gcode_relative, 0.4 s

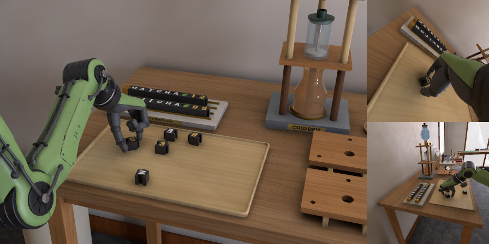R 470 -283 25, -3 -19 -98, 99 -16 0, 27, tips 15 18 125, 15 76 126, 6 44 74, -10 40 66. Base. Camera -362 -731 596, 81 31 -49, 36 -93 0

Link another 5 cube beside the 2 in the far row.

G91 G1 X-1.7 Y2.8 Z-0.6 A-19.0 B2.3 C27.5 S18.7
M100 (thumb) 0.4 7.1 -1.2
M100 (index) 0.0 -6.4 -1.1
M100 (middle) 0.0 0.0 -0.6
M100 (ring) 0.0 0.4 -0.9
